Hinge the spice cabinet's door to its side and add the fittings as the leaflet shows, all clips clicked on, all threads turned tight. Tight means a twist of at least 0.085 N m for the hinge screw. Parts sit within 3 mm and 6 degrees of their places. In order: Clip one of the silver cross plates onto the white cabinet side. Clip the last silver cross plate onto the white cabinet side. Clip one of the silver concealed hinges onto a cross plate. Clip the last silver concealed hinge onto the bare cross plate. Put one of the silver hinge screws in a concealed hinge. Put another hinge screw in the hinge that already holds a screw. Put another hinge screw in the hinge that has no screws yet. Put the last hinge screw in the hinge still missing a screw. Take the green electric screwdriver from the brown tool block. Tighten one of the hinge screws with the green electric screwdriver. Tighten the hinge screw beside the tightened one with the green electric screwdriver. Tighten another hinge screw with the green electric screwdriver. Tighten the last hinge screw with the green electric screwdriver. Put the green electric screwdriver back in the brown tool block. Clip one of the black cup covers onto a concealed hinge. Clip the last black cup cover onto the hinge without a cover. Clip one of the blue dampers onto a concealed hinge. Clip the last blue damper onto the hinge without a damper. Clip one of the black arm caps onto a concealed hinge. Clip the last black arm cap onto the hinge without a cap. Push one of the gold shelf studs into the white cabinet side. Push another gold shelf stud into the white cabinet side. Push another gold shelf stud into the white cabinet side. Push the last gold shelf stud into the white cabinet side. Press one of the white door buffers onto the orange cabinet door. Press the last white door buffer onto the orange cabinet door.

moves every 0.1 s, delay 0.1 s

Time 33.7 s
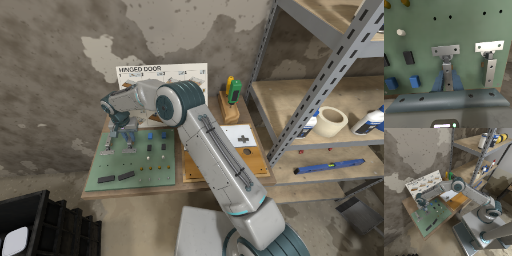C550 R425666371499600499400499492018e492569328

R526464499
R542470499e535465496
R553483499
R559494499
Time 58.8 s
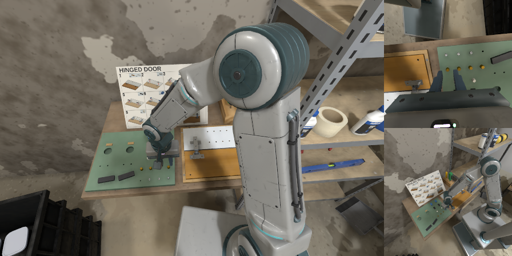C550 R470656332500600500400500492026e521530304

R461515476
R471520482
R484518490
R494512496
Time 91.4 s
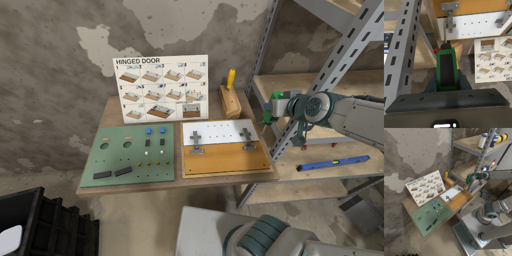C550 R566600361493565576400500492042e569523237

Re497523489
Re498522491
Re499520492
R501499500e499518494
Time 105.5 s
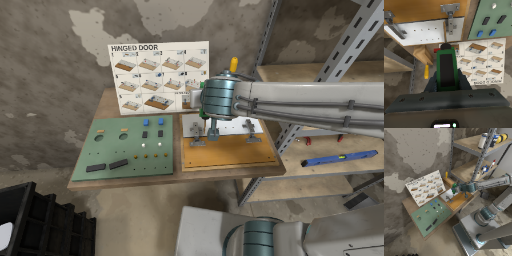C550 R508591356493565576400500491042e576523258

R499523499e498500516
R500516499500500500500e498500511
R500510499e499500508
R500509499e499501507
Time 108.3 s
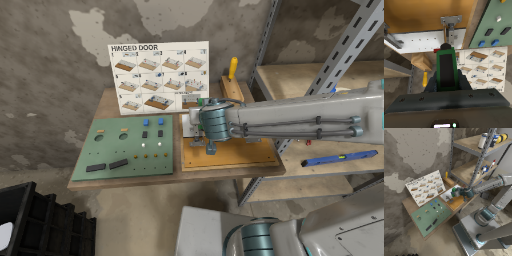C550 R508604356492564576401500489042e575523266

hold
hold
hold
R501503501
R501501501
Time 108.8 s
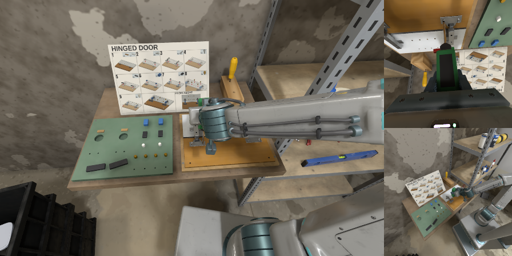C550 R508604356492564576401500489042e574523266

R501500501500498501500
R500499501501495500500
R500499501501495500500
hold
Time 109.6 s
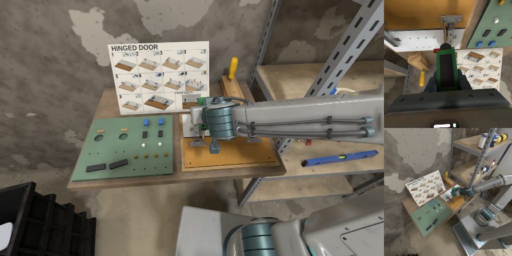C550 R508602356488564576401500484042e579525266

R496466499
R486464499500503500500e504502508
R476469498500505500500e491497518
R472481498500505500500e484495521
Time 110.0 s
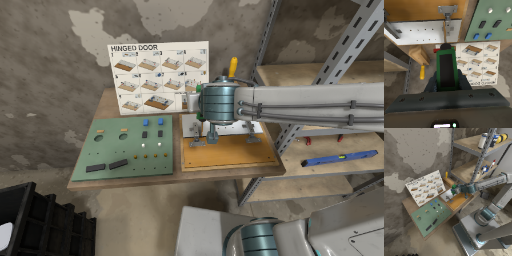C550 R504590355490564576401500486042e583527266

R479492498500504500500e482494513
R490498499e488495505
Re495498501
hold
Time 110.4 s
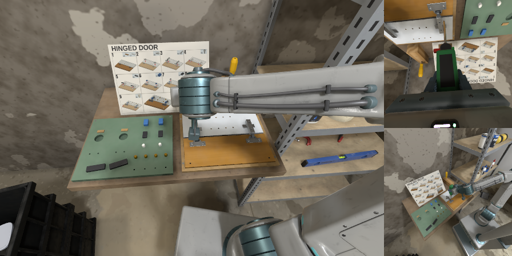C550 R497586355493564576400500491042e578525272

hold
hold
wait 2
R499512499
R499525500
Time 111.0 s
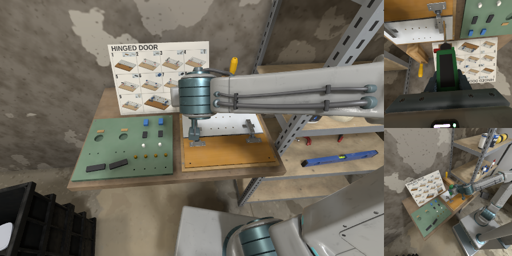C550 R497586355493564576400500491042e577525272

R499532500501501500500
R500530500
R500523499
R500516499
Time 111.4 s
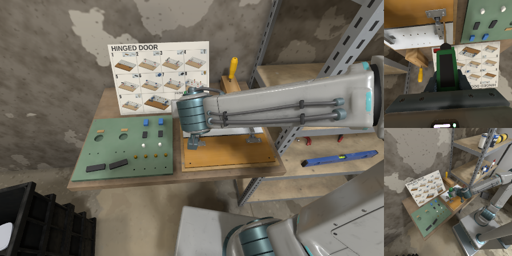C550 R497598355494563577400500492042e571522272

R500511499
R500509499
R500507500
R500508501
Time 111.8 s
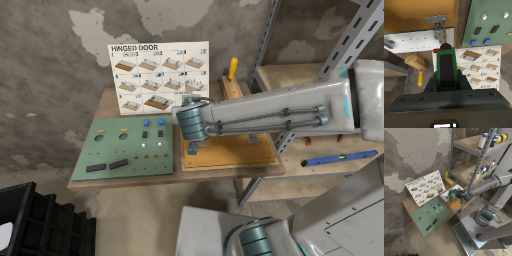C550 R497602355494564577400501492042e567521272

R500509501
hold
hold
R500509502e492498497
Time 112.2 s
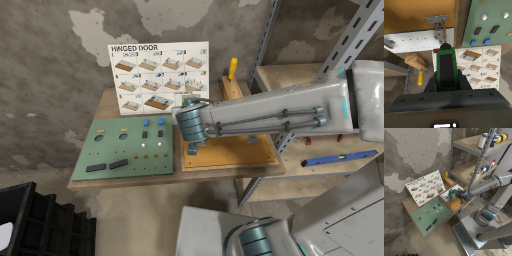C550 R496603355494563577400501492042e566521272

hold
R500509501
R500509501
hold
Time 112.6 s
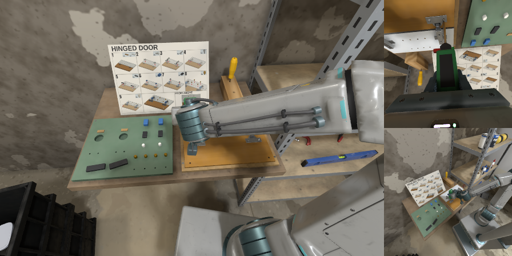C550 R496603355494563577400501492042e566521272

R500509502
hold
R500509501
R501509501500500501500
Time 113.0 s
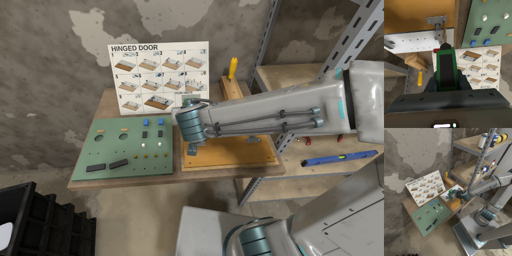C550 R496603355494564577400501492042e565521272

hold
hold
R500509502
hold
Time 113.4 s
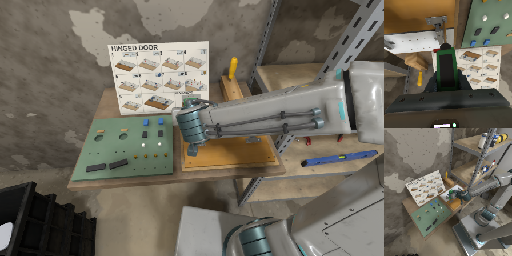C550 R496603355494563577400501491042e565521272

hold
R500508501
R501508501
hold
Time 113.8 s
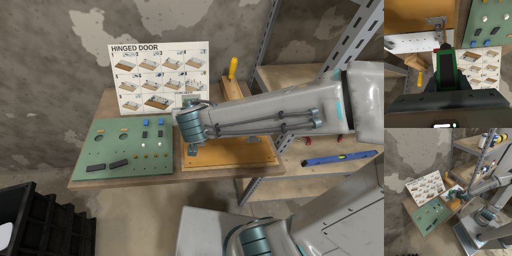C550 R496604355494563577400501491041e565521272

R501507501
hold
hold
hold
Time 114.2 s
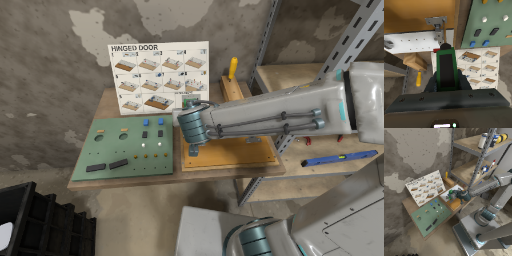C550 R496604355492563577401501490042e566521272

hold
R501504501
R501501501500501501500
R500500501500498501500
R499500501500495501500
R499500500500495501500
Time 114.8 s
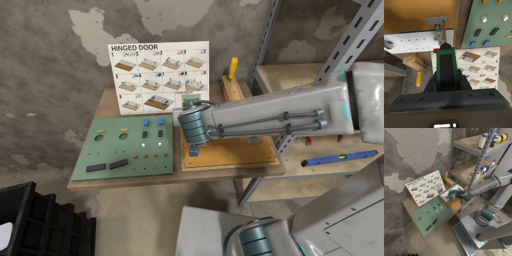C550 R497604354492563577401501489042e567521272

hold
hold
hold
R500493500
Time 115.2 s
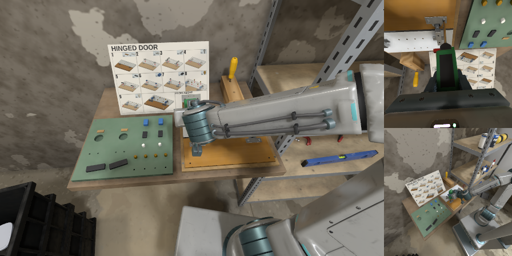C550 R496604354488563576401500484042e570522272

R502485501
R508475506
R516470513e526510498
R527473523500501500500
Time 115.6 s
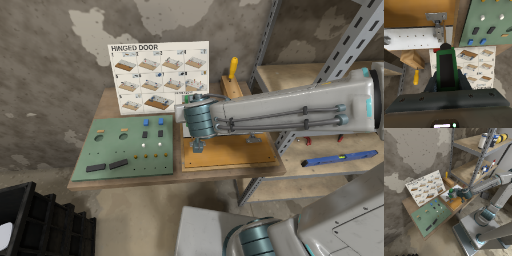C550 R497599355488563576401500484042e575524272

R535480530500502500500
R541487535500502500500
R542491536500502500500
R542493536500502500500
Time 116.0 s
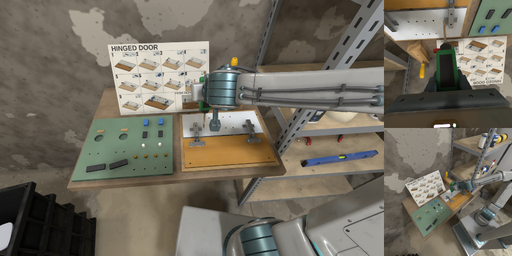C550 R510590367489564576401499486042e585529272

R542493535500502500500
R542492535500502500500
R542492536
R540493537500502500500
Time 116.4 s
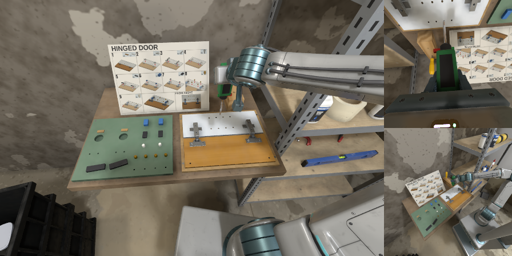C550 R527587382491564576401499489042e593534274

R537493539
R532494542500502500500
R526495546
R516497550e500515538
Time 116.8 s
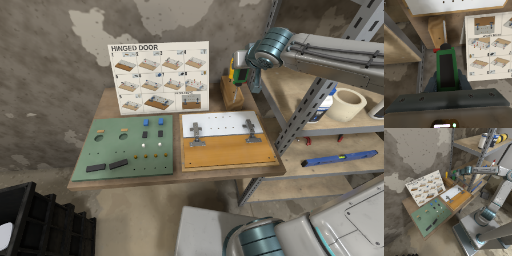C550 R542584398492564576400499491042e597539281

R508499549e498517542
R501501540e495513536
R498502527e494508525
R497502515e496505514
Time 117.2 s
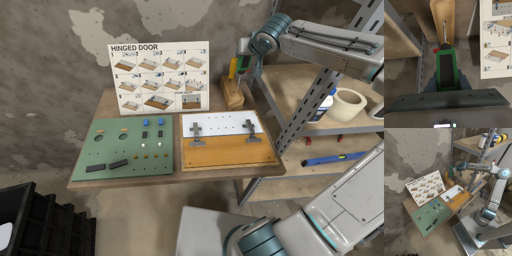C550 R547585417493564576400499491042e597545296

R498504507e498503508
Re499501503
R499501500
hold
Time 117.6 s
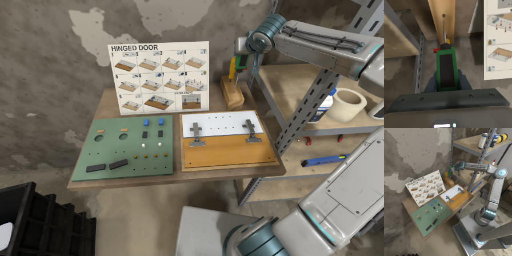C550 R546586421493564576400499491042e596546301

hold
hold
R500506499
R499514499
R499517499
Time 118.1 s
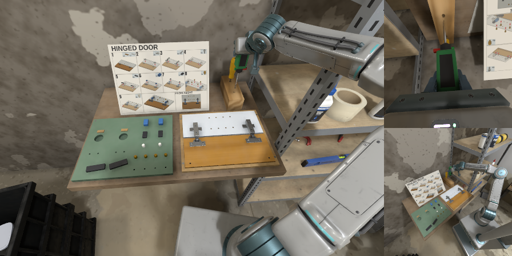C550 R546587422493564577400499491042e596546301

R499516499
R501521499e503504503
R500527499e503506505
R500530499e503507506
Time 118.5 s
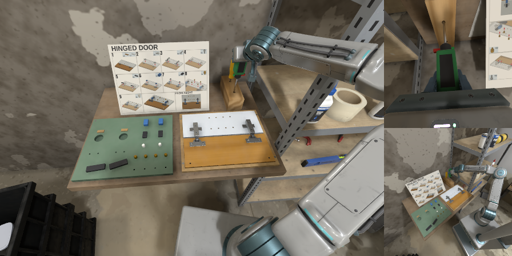C550 R546595422493564577400499491042e596547302

R499526499e502506506
R500520499
R500512500
R500505500
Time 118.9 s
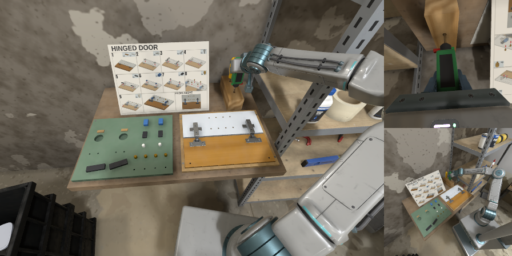C550 R546606421493564577400499491042e597550304

hold
hold
R500500500
hold
R500501500500500500536
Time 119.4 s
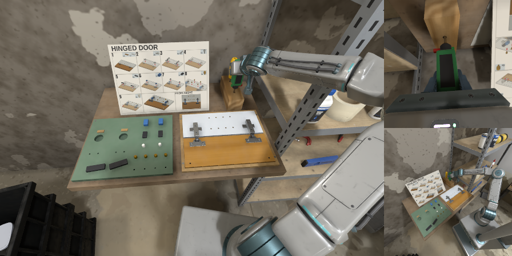C550 R546607421493564577400499491042e597550304

hold
hold
hold
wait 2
R501492491
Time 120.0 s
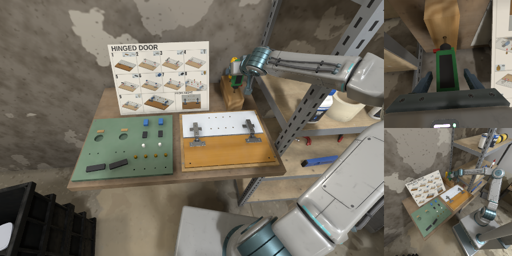C550 R546607421493564577400499491078e597550304

R501483481
R500474468
R497471461500500500490e500479461
R487477456498499499500e497480464
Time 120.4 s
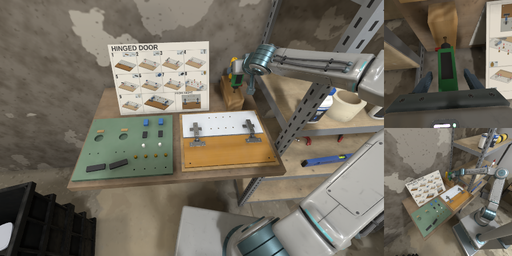C550 R546602414493564577400499491078e597545297

R474487455495498499500e492483473
R462499459491497498500e487486487
R455508463489497498500e484489500
R453513467489496497500e482491509
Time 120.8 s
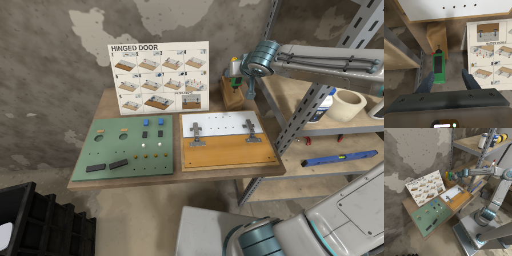C550 R538596397492568573401500489068e594538286

R451516469489496498500
R451516470489496498500
R452516470489497498500
R452516470490497497500
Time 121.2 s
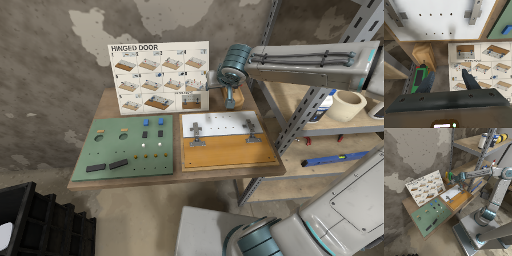C550 R521601385492578563401501485068e586534290

R452517470490497498500e474496520
R452517470490496498500e474499522
R452516470489496498500e472500523
R452515470490496498500e469500523
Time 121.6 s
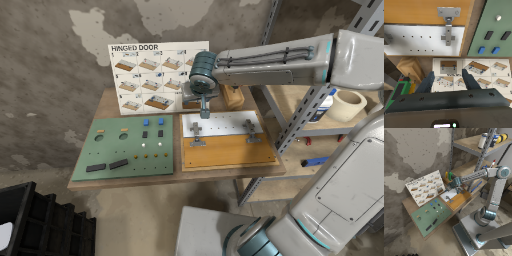C550 R499608371492587549402503480068e575531297

R452516470490497498500e468502525
R453516470490497498500e467505527
R452516469490497498500e466508528
R452516470490496498500
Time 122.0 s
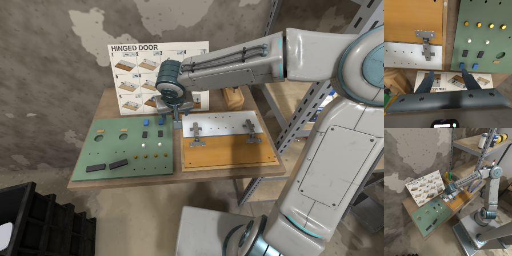C550 R480615359493593536403503475068e561532307

R453516470490496498500
R453515470490497498500
R452515469490497498500e459519526
R452516469490496498500e458523526
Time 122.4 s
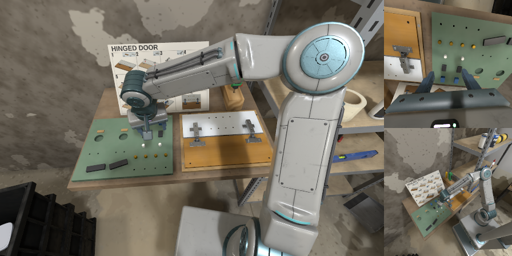C550 R461621346495597523405502470068e546537317

R453517470489496498500e457525524
R454519470488496498500e455527522
R457522471488496497500e455530520
R465526477492497498500e462526514
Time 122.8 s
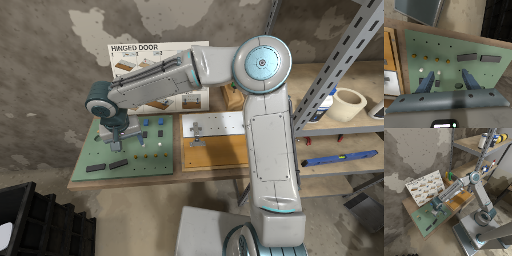C550 R442628334498600507406500465068e528547327

R474526484e471519507
R487520492e484511503
R495512497e494506502
R500505500
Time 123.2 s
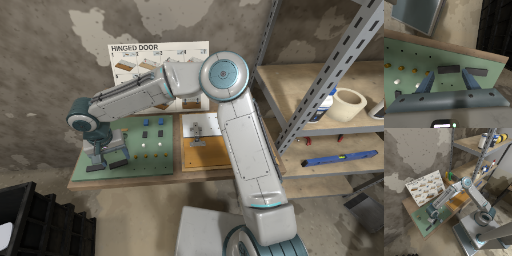C550 R431638327500600500407500462068e515555331

hold
hold
hold
hold
R500505500
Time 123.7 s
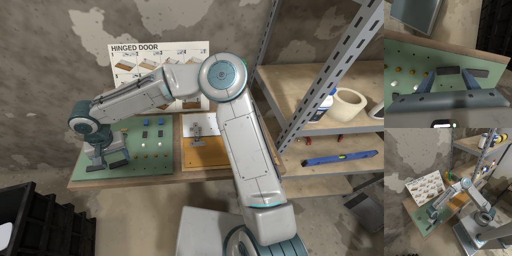C550 R430639327499600500407500462068e515555331

R500511500
R500513500
R500510500
R500505500
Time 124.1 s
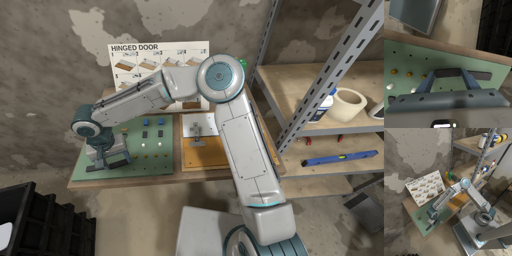C550 R430643327500600500407499462068e514557332

R500502500
hold
R501500500500500500460
R500500500500500500460
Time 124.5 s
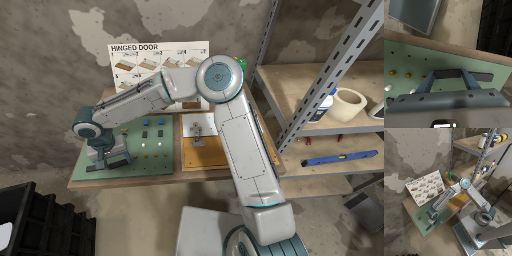C550 R430644327499600500407499462068e514557332

R500500500500500500460
R500499499500500500490
R501499499500500500490
R500500500500500500490
hold
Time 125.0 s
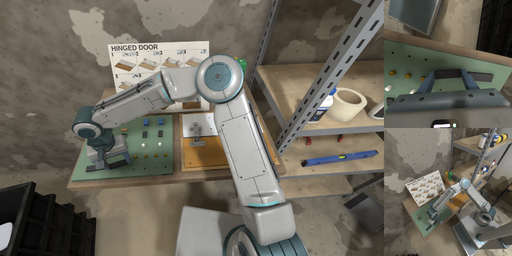C550 R430644326500600500407500462063e514557332

R500500500
hold
hold
hold
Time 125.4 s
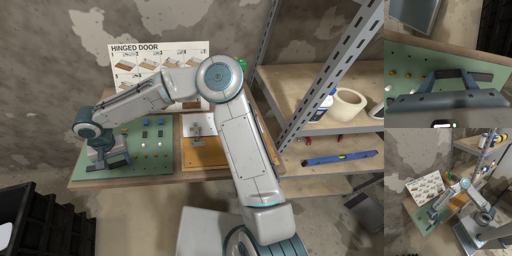C550 R430644326500600500407500462063e514557332

R503488501
R508476502e513489497
R523470505500502501500e528482495
R539474508500503500500e540479494
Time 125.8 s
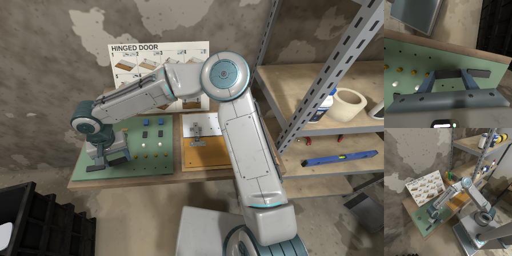C550 R432639327499600500407499462063e516555331

R550483511500503500500e548480492
R554492511499503500500e549483492
R555498511499504500500e549486491
R555499511499504499500e548488489
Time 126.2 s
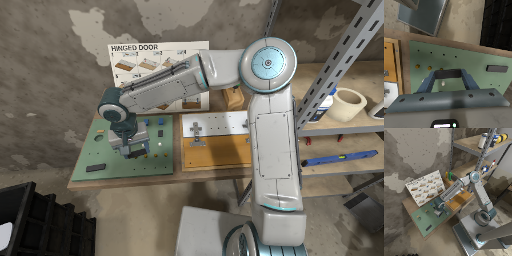C550 R452632331499600500406499467063e535547328

R556500511500504499500e548490486
R556500512500504499500e548492484
R556500512500503500500e547494483
R555500512500503500500e546496481
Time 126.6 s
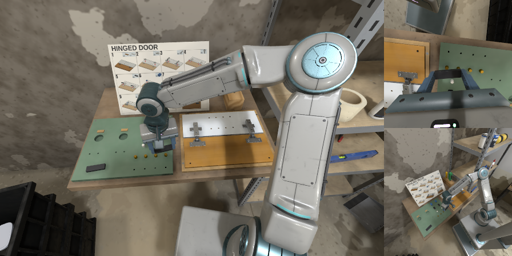C550 R475632336499600500404499472063e554542323

R555500511500504500500e545498479
R555500511500504499500e543500478
R555500511499504499500e542502477
R555500512499503499500e541504477
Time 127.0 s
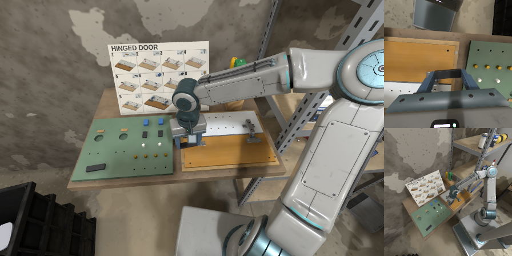C550 R497632341499600500403499477063e573541315

R556500512500504500500e540505475
R556500511500504500500e538506474
R555500511500504500500e535508473
R555500511500503499500e532509474
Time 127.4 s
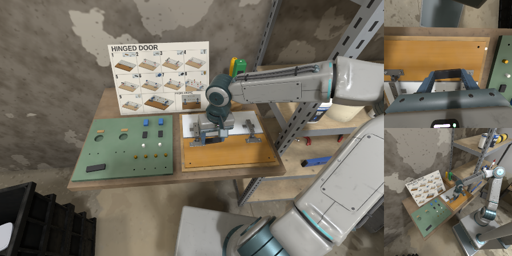C550 R520632346498600500402498482063e590544304

R556500512500503499500e529510474
R555500511500504499500e527510475
R555502511500505500500e524511476
R553504511500504500500e522511479
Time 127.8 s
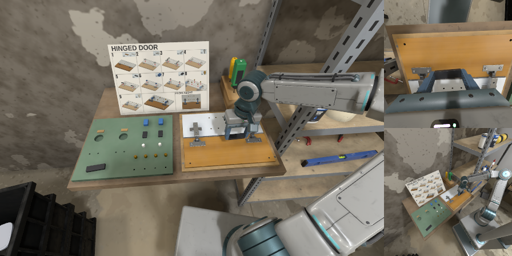C550 R542632351499600500401499487063e603548294

R547509510500503499500e518512484
R538512508500502499500
R521512505
R508509502
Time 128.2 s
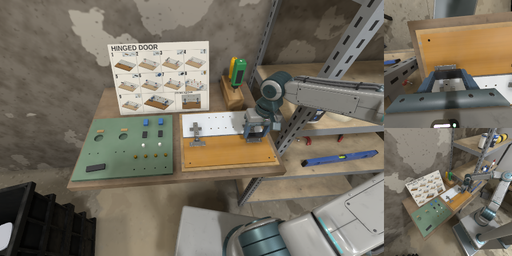C550 R560636355499600500400499491063e610553287

R500505500
hold
hold
hold
hold
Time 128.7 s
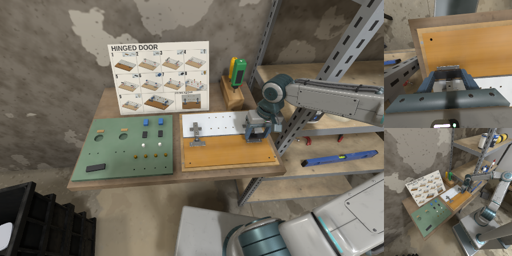C550 R560638355499600500400499491063e611554287

R500500500
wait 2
R500505500
R500509499
R499510499
R499508499
